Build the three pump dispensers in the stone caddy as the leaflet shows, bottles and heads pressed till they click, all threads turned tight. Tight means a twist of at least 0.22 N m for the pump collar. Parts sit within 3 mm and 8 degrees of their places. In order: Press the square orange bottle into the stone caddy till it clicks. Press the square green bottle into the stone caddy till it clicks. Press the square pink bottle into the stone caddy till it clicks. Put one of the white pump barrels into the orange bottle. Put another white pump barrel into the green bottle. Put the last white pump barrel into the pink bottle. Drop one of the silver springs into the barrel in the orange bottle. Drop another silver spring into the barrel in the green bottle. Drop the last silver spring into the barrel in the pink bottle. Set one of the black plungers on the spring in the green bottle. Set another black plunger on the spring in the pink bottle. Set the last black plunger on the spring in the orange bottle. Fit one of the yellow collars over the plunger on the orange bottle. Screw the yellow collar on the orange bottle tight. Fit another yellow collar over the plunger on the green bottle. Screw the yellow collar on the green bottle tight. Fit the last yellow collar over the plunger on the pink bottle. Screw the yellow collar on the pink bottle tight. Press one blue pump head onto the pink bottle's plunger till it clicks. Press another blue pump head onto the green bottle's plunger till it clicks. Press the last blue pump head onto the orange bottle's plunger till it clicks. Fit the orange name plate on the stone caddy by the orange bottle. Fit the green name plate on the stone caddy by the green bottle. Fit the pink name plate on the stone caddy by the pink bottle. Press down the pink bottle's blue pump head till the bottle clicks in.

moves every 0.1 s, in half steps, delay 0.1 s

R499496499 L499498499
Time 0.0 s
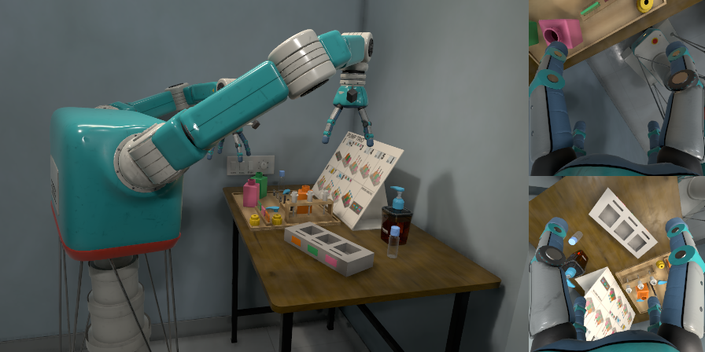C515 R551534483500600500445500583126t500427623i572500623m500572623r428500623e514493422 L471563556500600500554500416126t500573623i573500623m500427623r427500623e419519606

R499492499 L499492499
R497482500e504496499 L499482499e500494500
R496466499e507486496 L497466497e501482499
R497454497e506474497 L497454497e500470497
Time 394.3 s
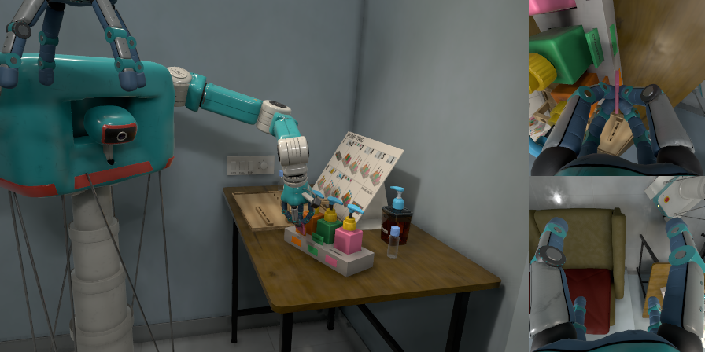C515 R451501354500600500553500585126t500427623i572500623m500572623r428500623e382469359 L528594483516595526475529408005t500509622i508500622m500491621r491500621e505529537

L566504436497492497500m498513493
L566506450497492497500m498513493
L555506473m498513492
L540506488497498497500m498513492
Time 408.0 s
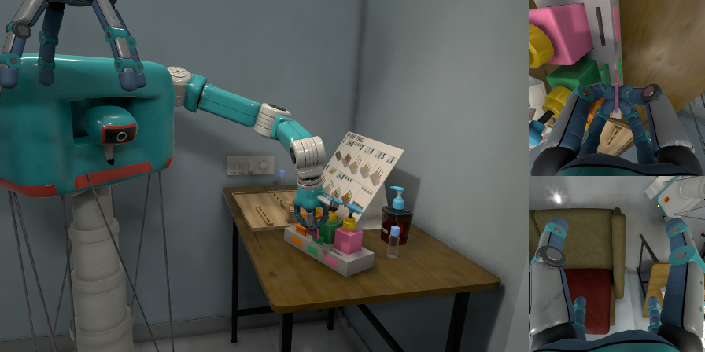C515 R451501354500600500553500585126t500427623i572500623m500572623r428500623e382469359 L536594474515595526480529406005t500509622i509500622m500491621r491500621e504530528

L561514467497496497500
L544508484
L523504497
L507500501
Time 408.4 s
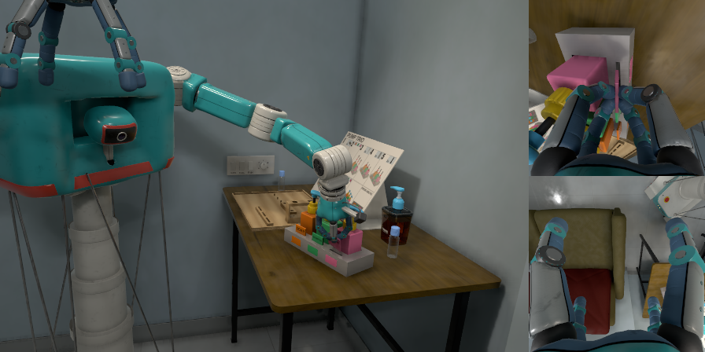C515 R451501354500600500553500585126t500427623i572500623m500572623r428500623e382469359 L546596469516595526482528406005t500509622i509500622m500491621r491500621e501530516

hold
hold
L497482500
L494468497
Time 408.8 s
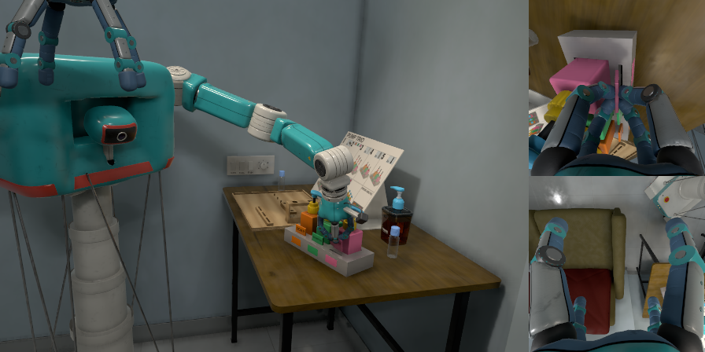C515 R451501354500600500553500585126t500427623i572500623m500572623r428500623e382469359 L546595469516595525482528406005t500509622i509500622m500491621r491500621e501529516

L483468492
L473478485
L469486480
L467490479
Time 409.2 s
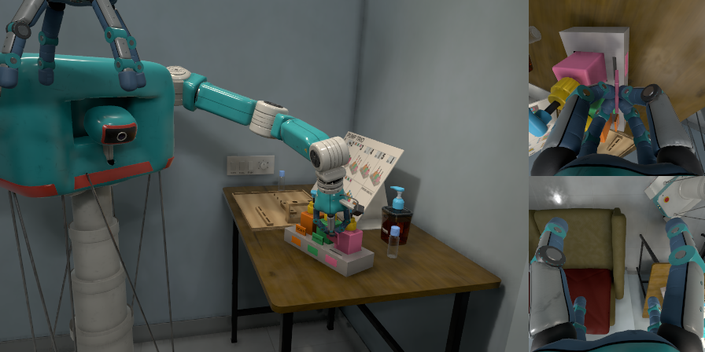C515 R451501354500600500553500585126t500427623i572500623m500572623r428500623e382469359 L541590465516595525482528406005t500509622i509500622m500491621r491500621e502527517

L469492480494500503500
L470494482487500507500
L473494485479500513500
L474494486475500517500
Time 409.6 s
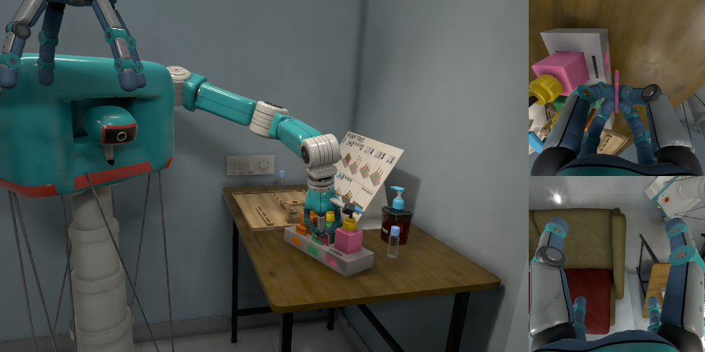C515 R451501354500600500553500585126t500427623i572500623m500572623r428500623e382469359 L535590461511598516481518404005t500509622i509500622m500491621r491500621e502528519

L476492487475500517500
L480494489476500516500
L487494493486500509500
hold
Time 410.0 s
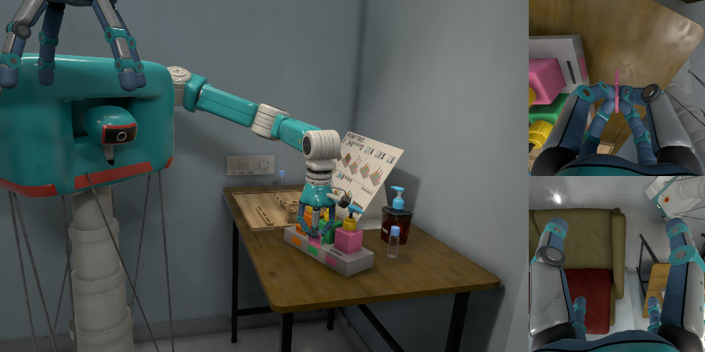C515 R451501354500600500553500585126t500427623i572500623m500572623r428500623e382469359 L530589458500600501480501402005t500509622i509500622m500491621r491500621e503530525

hold
Li485501491m500513493r514501492
L499494501
L499476501
L499452504499502501500i485501491r514501492
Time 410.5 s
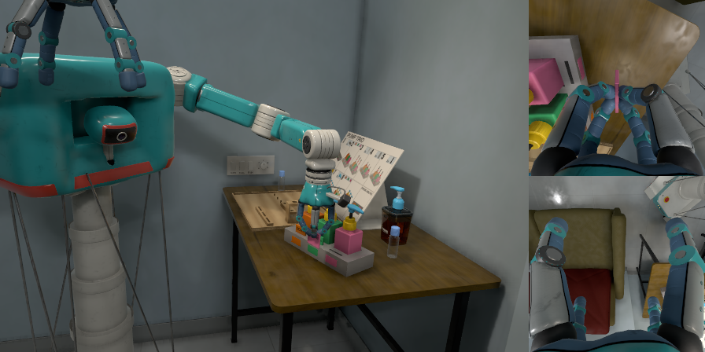C515 R451501354500600500553500585126t500427623i572500623m500572623r428500623e382469359 L530587458500600501480501402005t500509622i509500622m500491622r491500621e504530525

L497430514499504501500i485501491r514501492e509480520
L492422531500506500500i485501491r514501492
L484442562500506500500i485501491r514501492
L480468589500506500500i485501491r514501492
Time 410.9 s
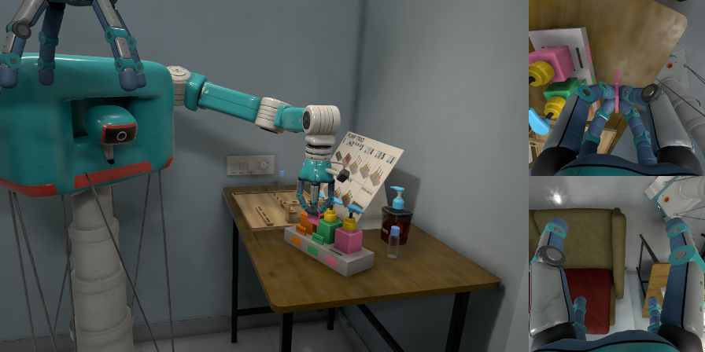C515 R451501354500600500552500585126t500427623i572500623m500572623r428500623e382469359 L529573465500600500476500403005t500509622i509500622m500491622r491500621e506525534

L478486605500506500500i485501491r514501492
L477494606500508500500i485501491r514501492
L475498605501508501500i485501491r514501492
L477498603501506501500i485501491r514501492
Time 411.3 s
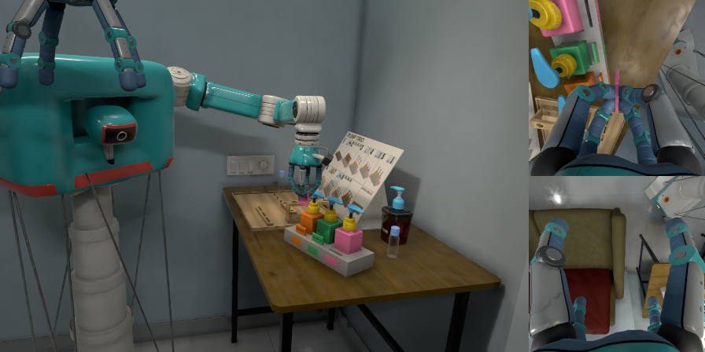C515 R451501354500600500553500585126t500427623i572500623m500572623r428500623e382469359 L524572488500600500471500404005t500509622i509500622m500491622r491500621e505524558

L477498603500506500500i485501491r514501492
L478498602500506500500i485501491r514501492
L477498603501508501500i485501491r514502492
L477496603501508501500i485502491r514502492
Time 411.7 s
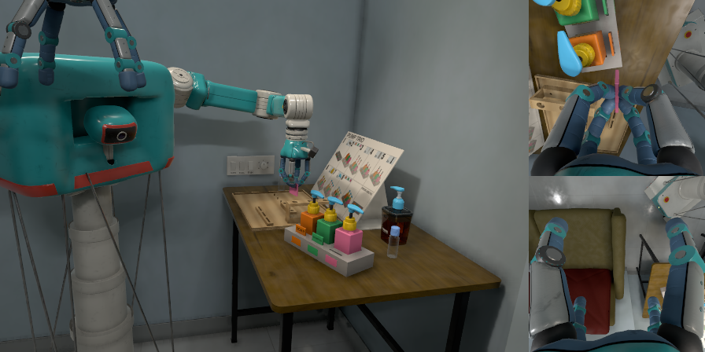C515 R451501354500600500553500585126t500427623i572500623m500572623r428500623e382469359 L520572511500600500466500406005t500509622i509500622m500491622r491500621e498519581

L478496602500506500500i485502491r514502492
L480498603500506500500i485502491r514502492
L478498605500506500500i486502491r514502492
L478496602500506500500i486502491r514502491
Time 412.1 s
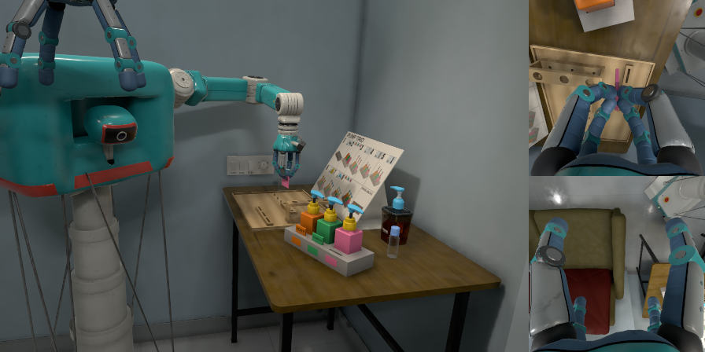C515 R451501354500600500553500585126t500427623i572500623m500572623r428500623e382469359 L515572534500600500461500408004t500509621i509500621m500491622r491500621e485505599

L478496602500506500500i486502491r514502491
L478496602500506500500i486502491r514502491
L478498602500506500500i486502491r514502491
L481500602500506500500i486502491r514502491
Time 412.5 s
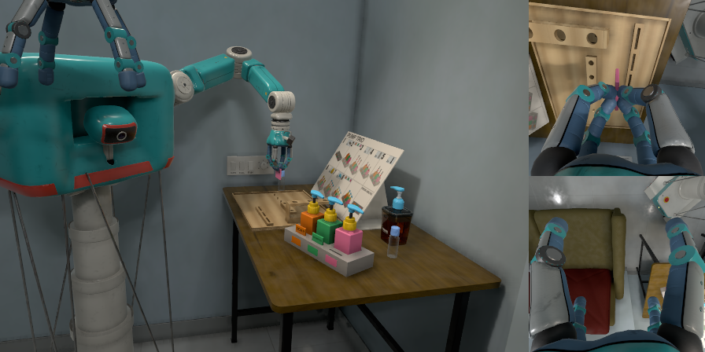C515 R451501354500600500553500585126t500427623i572500623m500572623r428500623e382469359 L510572557500600500457500410004t500509621i509500621m500491622r491500621e470480604

L482516598500506500500i486502491r514502491
L484536588500506500500i486502491r514502491
L491566555500508500500i486502491r514502491
L497590523501508499500i486502491r514502491
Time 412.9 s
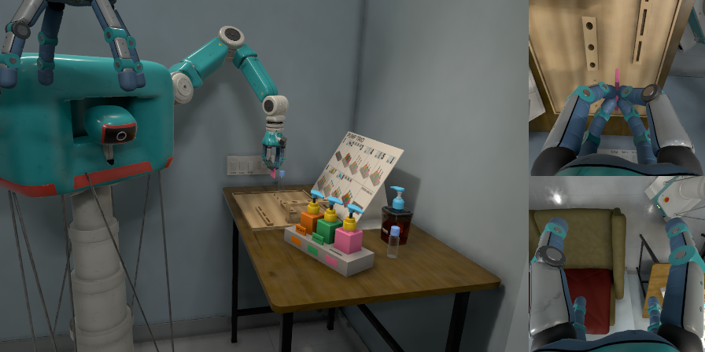C515 R451501354500600500553500585126t500427623i572500623m500572623r428500623e382469359 L507580575500600500452500412004t500509621i509500621m500491622r491500621e466473603

L500600506501506499500i486502491r514502491
L501588501500506500500i486502491r514502491
L500568500i486502491r514502491
L499546501i486502491r514502491
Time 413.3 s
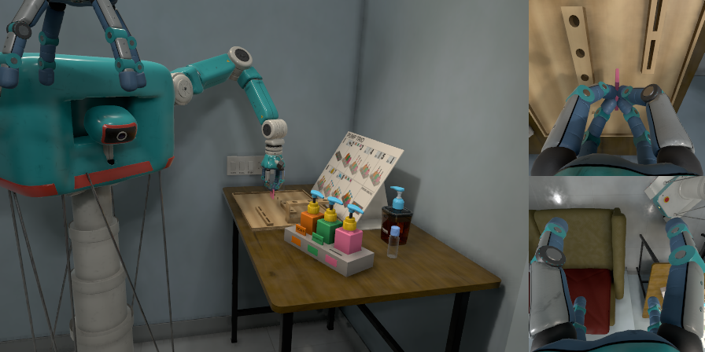C515 R451501354500600500553500585126t500427623i572500623m500572623r428500623e382469359 L507600575500600500448500414004t500509621i509500621m500491622r491500621e472491607

L499520501i486502491r514502491
Li486502491r514502491
Li486502491r514502491
L499498499i486502491r514502491
Lt500491495i486502491r514502491
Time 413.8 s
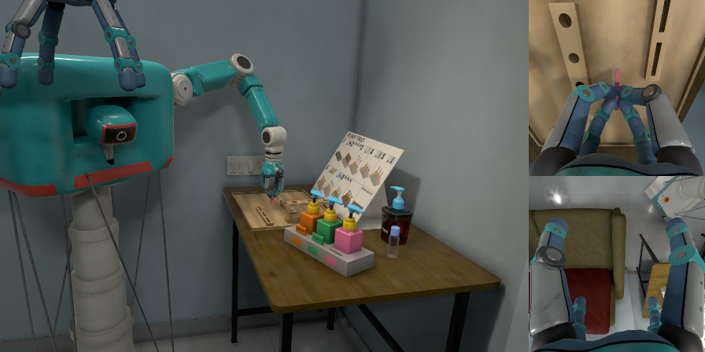C515 R451501354500600500553500585126t500427623i572500623m500572623r428500623e382469359 L507603575500600500448500414004t500509621i509500621m500491622r491500621e473493607

Li486502491r514502491
L500502500i486502491r514502491
L500510500i486502491r514502491
L499514501i486502491r514502491
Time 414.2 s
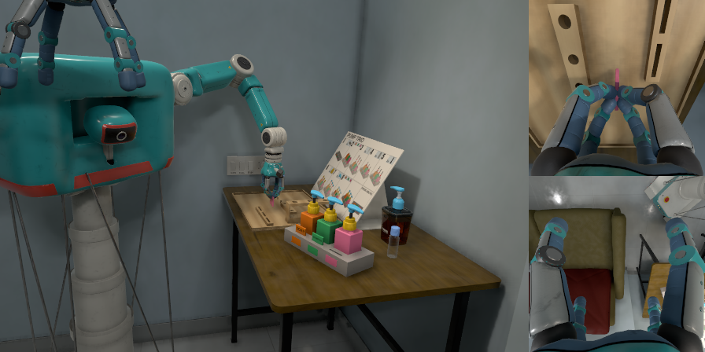C515 R451501354500600500553500585126t500427623i572500623m500572623r428500623e382469359 L507604575500600500448500414004t500509621i509500621m500491622r491500621e473495607

L499512501i486502491r514502491
L499512499i486502491r514502491
L500512500i486502491r514502491
L499506501i486502491r514502491
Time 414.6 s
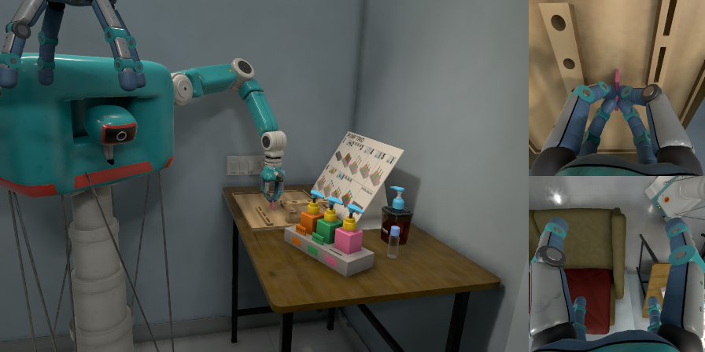C515 R451501354500600500553500585126t500427623i572500623m500572623r428500623e382469359 L507607575500600500449500414004t500509621i509500621m500491622r491500621e473498608

L499506501i486502492r514502491
Li486502492r514502491
Li486502492r514502491
Li486502492r514502491
Li486502492r514502492
Lt500493496i489502494m500510494r511502494
Lt500498499i496501498m500504498r504501498
L499504501t500501500i501500500m500499500r499500500
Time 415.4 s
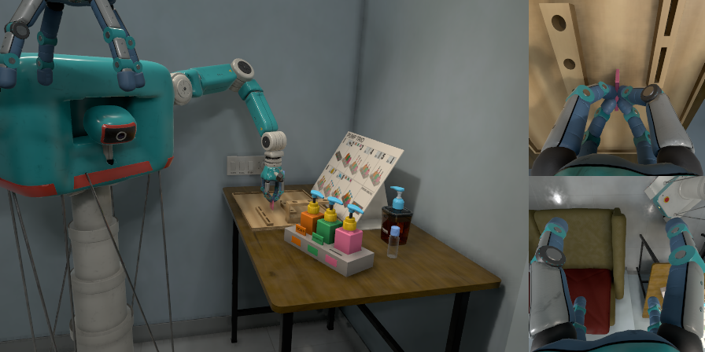C515 R451501354500600500553500585126t500427623i572500623m500572623r428500623e382469359 L507607575500600500449500414005t500509621i509500621m500491621r491500621e473498608

Lt500502500i502500500m500498500r498500500
Lt500503500i503500500m500497500r497500500
Lt500504500i504500500m500496500r496500500
Lt500509501i509500501m500491501r491500501
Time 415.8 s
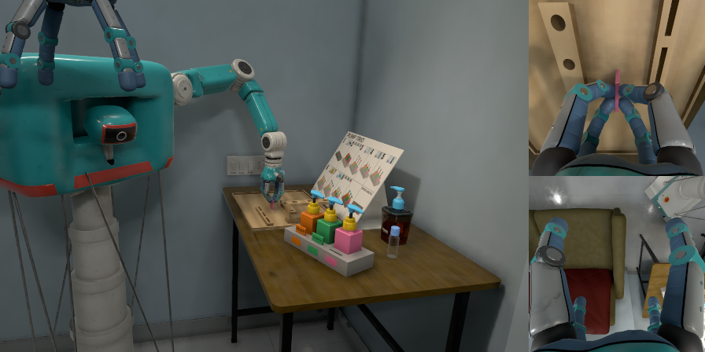C515 R451501354500600500553500585126t500427623i572500623m500572623r428500623e382469359 L507608575500600500448500414011t500512622i512500621m500488621r488500621e473498608

Lt500509501i509500501m500491501r490500501
Lt500506501m500494501r493500501
Li503500501m500497501r497500501
hold
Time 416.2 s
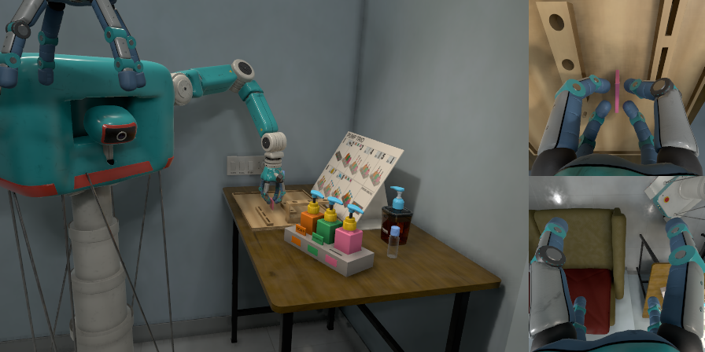C515 R451501354500600500553500585126t500427623i572500623m500572623r428500623e382469359 L507608575500600500448500414027t500521623i520500623m500480623r479500622e473498608

Lr500500501
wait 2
Lt500501500i502500500m500499500r499500500
Lt500504500i504500500m500496500r496500500
L499500501
L499498501
L499492501
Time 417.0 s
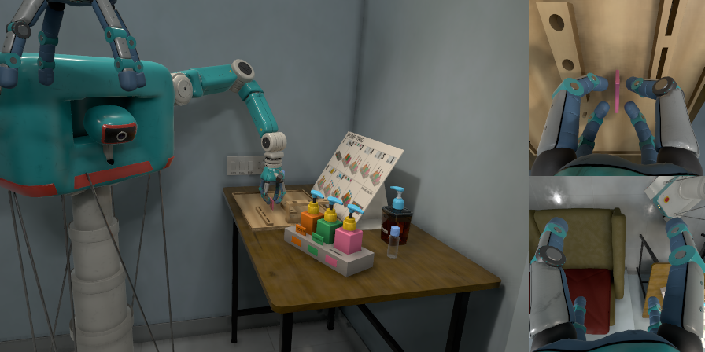C515 R451501354500600500553500585126t500427623i572500623m500572623r428500623e382469359 L507608575500600500448500414034t500524623i524500623m500476623r476500623e473498608

L500480500
L499470499
L499460499
L499454499
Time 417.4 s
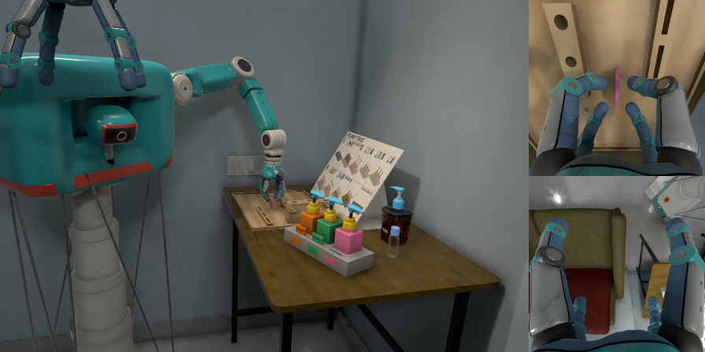C515 R451501354500600500553500585126t500427623i572500623m500572623r428500623e382469359 L507603575500600500448500414036t500525623i524500623m500476623r475500623e473493607

L499460501
L499474501
L500488500
hold
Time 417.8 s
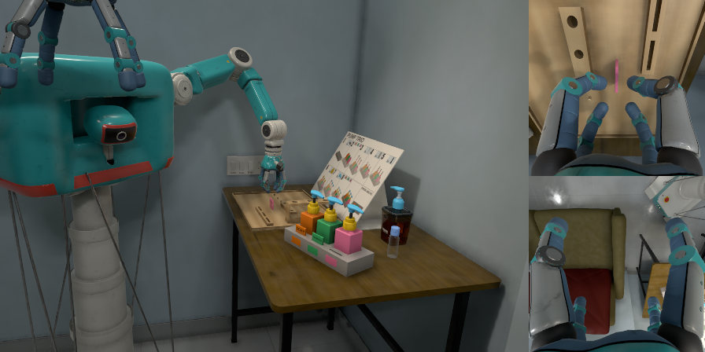C515 R451501354500600500553500585126t500427623i572500623m500572623r428500623e382469359 L507597575500600500448500414036t500525623i524500623m500476623r475500623e471487606

L499498501
hold
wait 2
L499512501500502500500t500492500i492500500m500508500r509500500
L500528500500504500500t500489500i488500500m500512500r512500500
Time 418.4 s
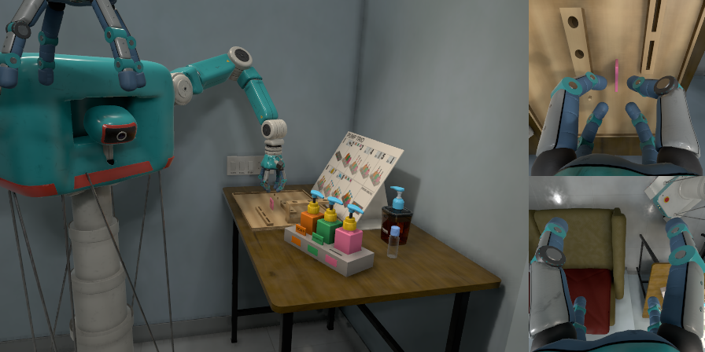C515 R451501354500600500553500585126t500427623i572500623m500572623r428500623e382469359 L507597575500600500448500414035t500525623i524500623m500476623r476500623e472488606

L500538500500504500500t500488500i488500500m500512500r513500500
L499540501t500498500i497500499m500503499r504500499
L499534501t500494498i491500496m500509496r510500496
L500522500t500498499i498500499m500502499r502500499
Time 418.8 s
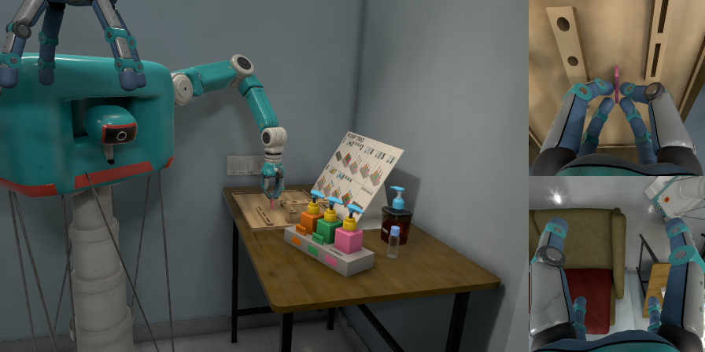C515 R451501354500600500553500585126t500427623i572500623m500572623r428500623e382469359 L507605575500600500446500416015t500514623i514500623m500486623r487500623e473497608

Lt500495498i493500497m500508497r508500497
L499500501t500492496i488500494m500512494r513500493
Lt500490494i485500491m500516491r516500490
Lt500491495i486500492r515500491
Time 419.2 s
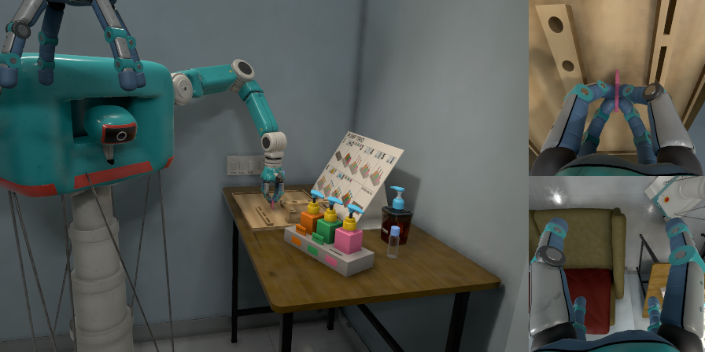C515 R451501354500600500553500585126t500427623i572500623m500572623r428500623e382469359 L507608575500600500446500416006t500510621i509500621m500490621r491500622e473498608

hold
hold
hold
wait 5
L500478500
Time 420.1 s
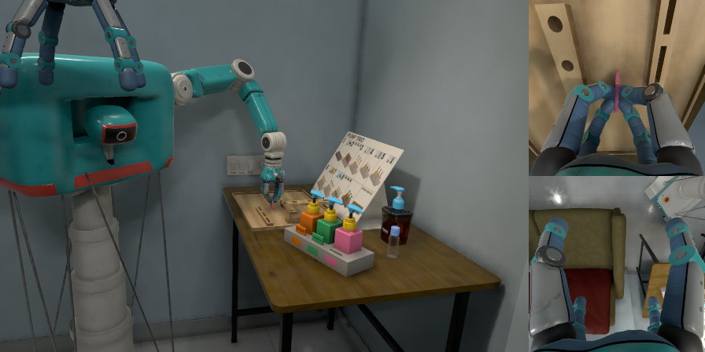C515 R451501354500600500553500585126t500427623i572500623m500572623r428500623e382469359 L507608575500600500446500416005t500510621i509500621m500491621r491500621e473498608

L500452500
L499424499500496500500
L499408493501494499500
L501416465503492497500
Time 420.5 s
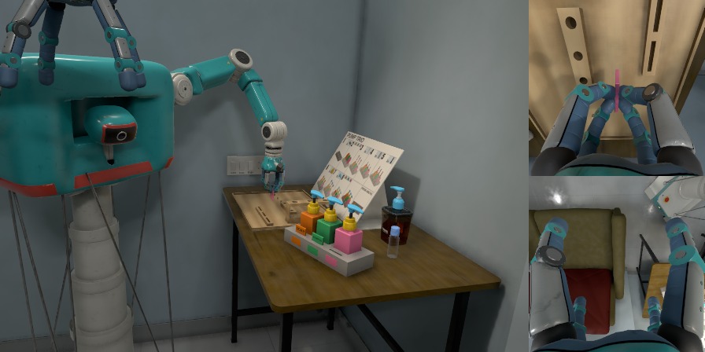C515 R451501354500600500553500585126t500427623i572500623m500572623r428500623e382469359 L507593574501600501448501414005t500510621i509500621m500491621r491500621e471484606

L502438432507492496500
L506468408510492496500
L508490395511492494500
L509500394510492493500e556624485
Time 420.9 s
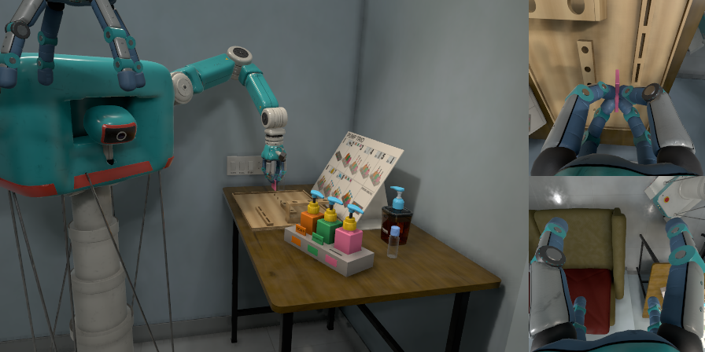C515 R451501354500600500553500585126t500427623i572500623m500572623r428500623e382469359 L509585556504600507454508412005t500509621i509500621m500491621r491500621e475494606

Re500500500 L509500394511490491500e565622463
L508500392511492491500e569612439
L508500392511492491500e567600420
L508500392511492491500e563592402
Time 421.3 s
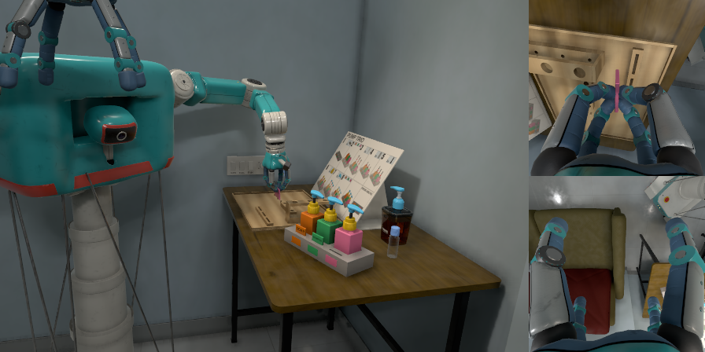C515 R451501354500600500553500585126t500427623i572500623m500572623r428500623e382469359 L511585531510598516461518410005t500509621i509500621m500491621r491500621e490519593

L506500394510492493500
L509502394508492491500t500493496m499514491e550546386
L515504394508492491500e550508381
L527508398507492493500e540496385
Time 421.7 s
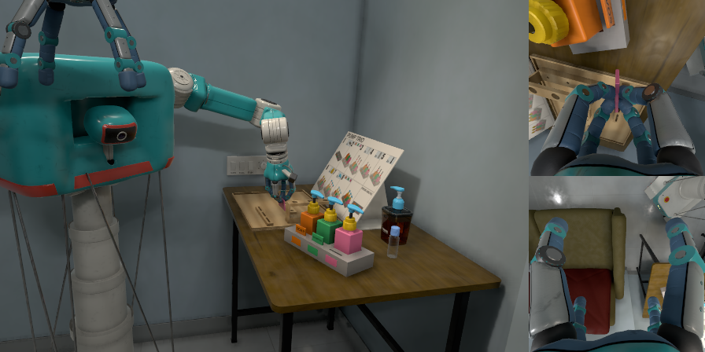C515 R451501354500600500553500585126t500427623i572500623m500572623r428500623e382469359 L514586508515596524468527409005t500510621i509500621m500491621r491500621e502529567

L542512403503492494500
L552516410499492496500
L557516413497492497500
L562516415497492497500
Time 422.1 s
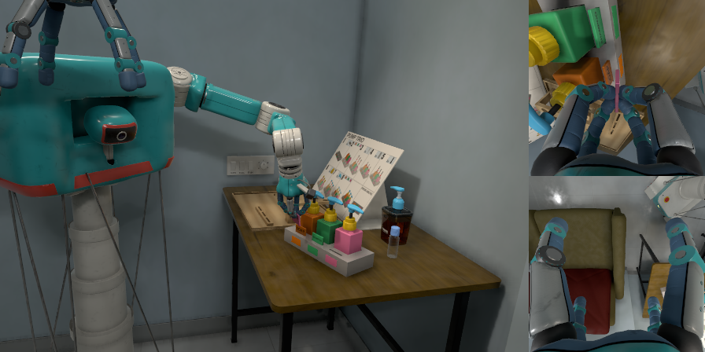C515 R451501354500600500553500585126t500427623i572500623m500572623r428500623e382469359 L525590487516595526475529408005t500510621i509500621m500491621r491500621e505531545

L566518419497492497500
L570520432497492497500
L572518444497492497500
L559514466i487499493m499514492r515499491
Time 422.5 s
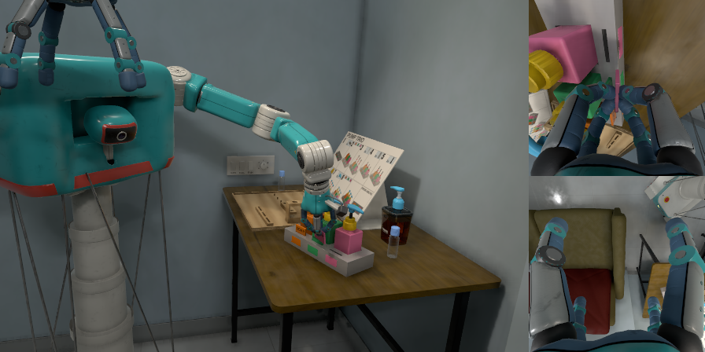C515 R451501354500600500553500585126t500427623i572500623m500572623r428500623e382469359 L540595471515595526481529406005t500510621i509500621m500491621r491500621e502530522

L542508485497498497500i487499493m499515492r515499491
L523504497i487499493m499515492r515499491
L507500501m499515491
Li487499492m499515490r516499490
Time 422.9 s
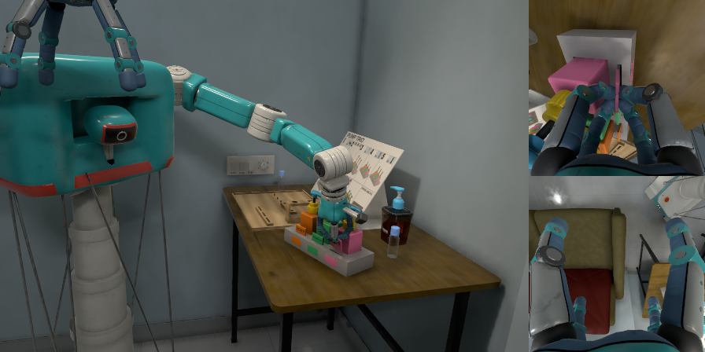C515 R451501354500600500553500585126t500427623i572500623m500572623r428500623e382469359 L546597469516595525482528406005t500510621i509500621m500491621r491500621e500530516

Li487499492m499515490r516499490
Li487499492m499515490r516499490
L497502500500498500500t500493497m499515491
L494506500497496500500m498515491
L494506500497496500500m498515491r515499491
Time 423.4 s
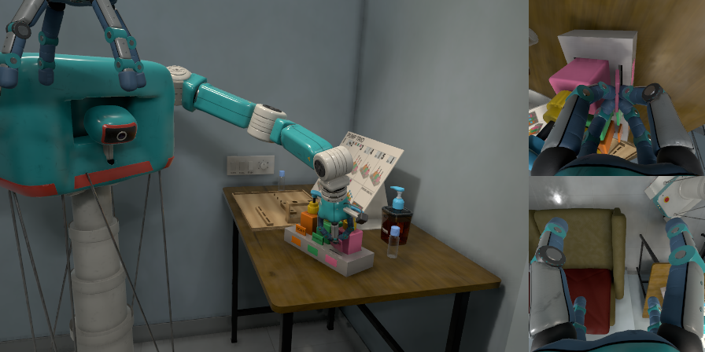C515 R451501354500600500553500585126t500427623i572500623m500572623r428500623e382469359 L546597469516595525483528405005t500510622i509500621m500491621r491500621e500530516

L499506501i487499492m498515491r516499490
L500504500m498515491
L499504499m498515491
L500500497m498515491
